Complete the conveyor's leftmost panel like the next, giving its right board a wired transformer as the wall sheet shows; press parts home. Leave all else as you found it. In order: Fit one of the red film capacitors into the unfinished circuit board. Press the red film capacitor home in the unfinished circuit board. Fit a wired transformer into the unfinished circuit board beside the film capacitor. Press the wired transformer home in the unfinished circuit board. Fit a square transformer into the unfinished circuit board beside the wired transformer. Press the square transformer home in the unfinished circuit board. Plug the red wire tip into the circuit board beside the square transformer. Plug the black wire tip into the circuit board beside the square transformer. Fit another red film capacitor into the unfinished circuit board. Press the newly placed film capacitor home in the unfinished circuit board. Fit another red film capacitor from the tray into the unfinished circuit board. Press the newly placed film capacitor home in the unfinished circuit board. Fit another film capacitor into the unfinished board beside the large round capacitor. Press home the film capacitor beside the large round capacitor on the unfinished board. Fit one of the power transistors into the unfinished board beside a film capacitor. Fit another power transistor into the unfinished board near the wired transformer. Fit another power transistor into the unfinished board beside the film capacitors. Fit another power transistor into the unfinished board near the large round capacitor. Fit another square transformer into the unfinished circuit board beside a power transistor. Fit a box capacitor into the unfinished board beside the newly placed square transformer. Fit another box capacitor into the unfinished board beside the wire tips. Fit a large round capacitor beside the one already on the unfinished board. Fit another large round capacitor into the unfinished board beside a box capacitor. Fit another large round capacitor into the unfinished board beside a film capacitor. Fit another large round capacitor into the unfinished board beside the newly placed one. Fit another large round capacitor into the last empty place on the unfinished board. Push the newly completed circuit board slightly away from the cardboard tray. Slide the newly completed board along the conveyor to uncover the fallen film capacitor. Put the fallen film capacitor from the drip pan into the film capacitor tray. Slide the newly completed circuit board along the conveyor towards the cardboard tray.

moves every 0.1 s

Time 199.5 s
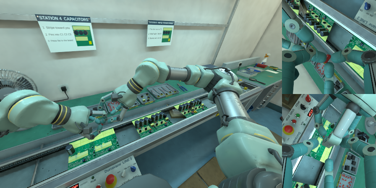C533 R470579328434574483455480587045t500470647i527515647m473515647e587550346 L463590325552573544502550414011t500513632i512493632m488494632e386561261 E473534

R502501503 L503502500
R502501504
hold
hold
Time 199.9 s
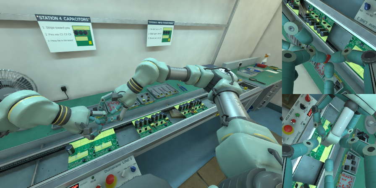C533 R470579329434574483455480587045t500470647i527515647m473515647e587550345 L463591324552573544502550414011t500513632i512493632m488494632e386561261 E473534

hold
R496511501496500502500
R489520500493501504500
R487522499
R489516499497500502500
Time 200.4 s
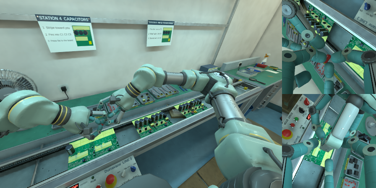C533 R466585328432570480457484589045t500470647i527515647m473515647e584555347 L463591325552573544502550414011t500513632i512493632m488494632e386561261 E473534

R492511499
R494509499
hold
hold
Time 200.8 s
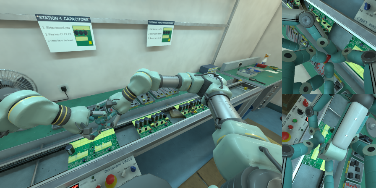C533 R463588327432570479456484589045t500470647i527515647m473515647e582556347 L463591324552573544502550414011t500513632i512493632m488494632e386561261 E473534

hold
Rt500505500i496498500m504498500
R502501502t500506500i495498500
Ri495498500m504498500
Rt500506500i495497500m505497500
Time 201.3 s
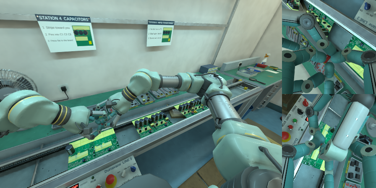C533 R463588327432570479456484589039t500473647i523514647m476514647e581556347 L463591325552573544502550414011t500513632i512493632m488494632e386561261 E473534

Rt500507499i495497500
Rt500507499i495497500m504497500
Rt500508499i495497500m505497500
Rt500502499i495497500
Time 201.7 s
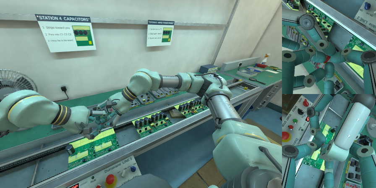C533 R463588327432570479456484588028t500476648i517510647m481511647e582556347 L462591325552573544502550414011t500512632i512493632m488494632e386561261 E473534

Rt500502499i495497500m505498500 Li497503499
Ri495497500m505497500
Ri495497500m505497500
Ri495497500m505497500
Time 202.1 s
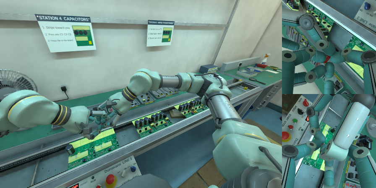C533 R463588327432570479456484588021t500475648i513507647m486508647e582556347 L462591325552573544502550414011t500512632i512493633m488494632e386561261 E473534

Ri494497499m505497500
Ri493496499m505497500 Lm505501497
Ri493496499m505497500
Ri493496499m505497500
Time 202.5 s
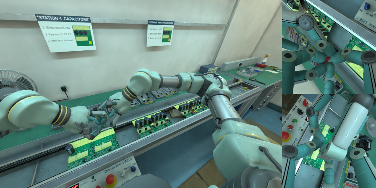C533 R463588328432570479456484588015t500475648i510506649m492505647e582556347 L463591325552574544502550413011t500512632i512493633m488494632e386561261 E473534

Rt500505498i495497497m502499498
Rt500509497i491495494m506497496
Rt500513495i486493491m510494493
Rt500514494i485492490m512493492
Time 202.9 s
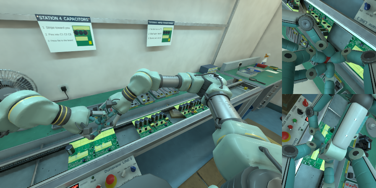C533 R463588328432570479456484588012t500475648i508505648m494504646e582556347 L463591325552573544502550413010t500512632i512493632m488494632e386561261 E473534

Rm511493493
Rt500513495 L503501500
Ri487492492 Li497503498m506499497
hold
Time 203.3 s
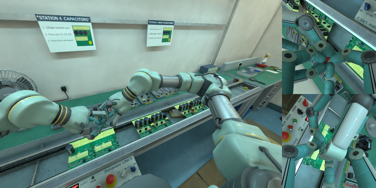C533 R463588328432570479456484588010t500476647i507505647m494504646e582556347 L463591325552573544502550414010t500512632i512493632m488495632e386561261 E473534

hold
Rt500507498i494496497m505496497
Rt500501500i499500500m500500501
Rt500499500i501501500m499501500
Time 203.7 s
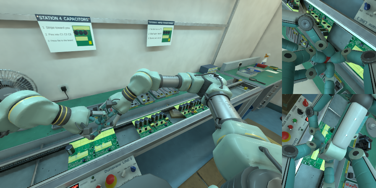C533 R463588328432570479456484588012t500475648i508505648m494504647e582556347 L463591325552573544502550413010t500512631i512493632m488495632e386561261 E473534

Rt500498500i502502500m498502500
Rt500496499i503502499m497502499
Rt500493499i510506499m489506500
Rt500486499i521512499m482510501
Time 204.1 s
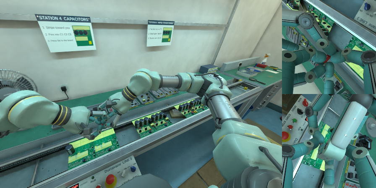C533 R463588328432570479456484589024t500469647i513508646m488507646e582556347 L463591324552573544502550414010t500512632i513493632m489494632e386561261 E473534

Ri522513499m483509501 Li495503497m506500496
Rt500496500i512507500
Rt500504500i502502501 Lt500499499i497502498m504500497
Rt500508500i497499501 Lt500499500
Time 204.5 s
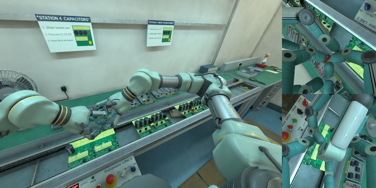C533 R463588328432570479457484589051t500462647i529517646m475515647e581556347 L463591324552573544502550414010t500513632i513494632m489494632e386561261 E473534

Rt500507500
Li495502498m503500498
hold
R503499502t500501500
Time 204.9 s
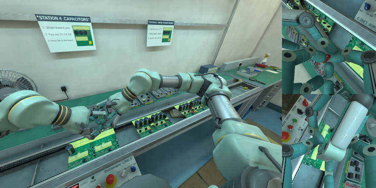C533 R463588328432570479456484589045t500469647i526516647m474515647e581556347 L463591324552573544502550414011t500513632i513494632m489494632e386561261 E473534

R506497503
R510493504
R514489505
R517486506
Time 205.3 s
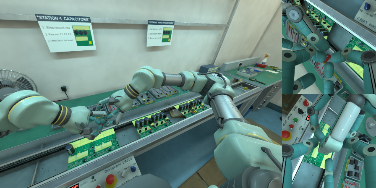C533 R466584329432570479457484589045t500469647i526516647m474515647e584555347 L463591324552573544502550414011t500513632i513494632m489494632e386561261 E473534

R518485506
R515488505
R509494504
hold
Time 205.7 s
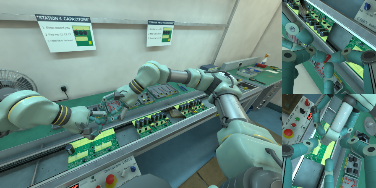C533 R470580330432570479457484589045t500469647i526516647m474515647e588554345 L463591324552573544502550414011t500513632i513494632m489494632e386561261 E473534

R502501502
hold
hold
Lt500499499i495501498m503500499
hold
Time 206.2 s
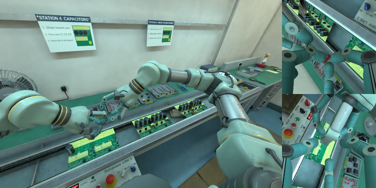C533 R470580330432570479457484589045t500469647i526516647m474515647e588554345 L463591324552573544502550414011t500513632i513493632m489494632e386561261 E473534

R502501501
hold
hold
R496509498504505500500
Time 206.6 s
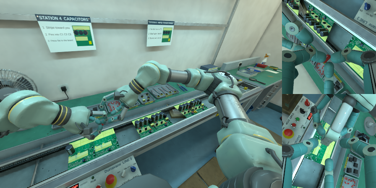C533 R470581330432570480457484589045t500469647i526516647m474515647e588554345 L463591324552573544502550414011t500513632i513493632m488494632e386561261 E473534

R490516494508509500500e455483512
R487518493507508501500e451483512
R489513496e452489512
R493511500e454493511
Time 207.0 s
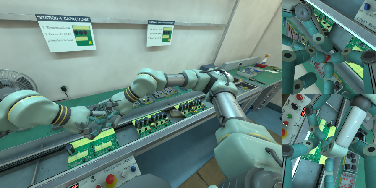C533 R465586328430571491465477591045t500469647i526516647m474515647e585552346 L463590324552573544502550414011t500513632i513493632m488494632e386561261 E473534

R495508501
hold
hold
R502501502
Li495502497
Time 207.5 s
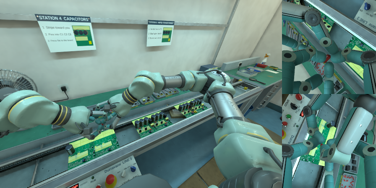C533 R464587327430571491465477591045t500469647i526516647m474515647e583552347 L463591324552573544502550414011t500513632i513493632m488494632e386561261 E473534

hold
Rt500505500i496497500m504498500
Rt500506500m505497500 Li494502497m504500498
R502501503i495497500
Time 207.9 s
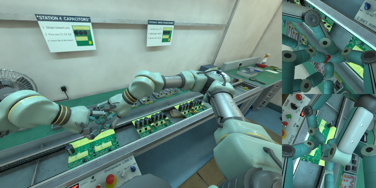C533 R464588327430571491464477591039t500472647i523514647m477513647e583553347 L463591325552573544502550414010t500512632i512493632m488494632e386561261 E473534

Rt500507499i495497500m505497500 Lm504500497
Rt500507499i495497500m505497500 Lt500499499m505501497
Rt500507499i495497500m505497500
Rt500507499i495497500m505497500 Lt500499499
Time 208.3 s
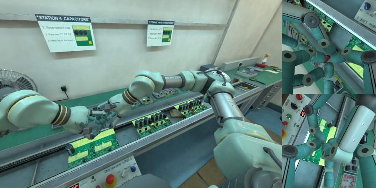C533 R464588327430571490464477590028t500475648i518511647m482510647e583553347 L462591325552573544502550414010t500512631i512492632m488494632e386561261 E473534

Rt500507499i495497500m505497500
Rt500502499i495497500m505497500
Ri495497500m505497500 Li495503497
Ri495497500m505497500 Lm506501496
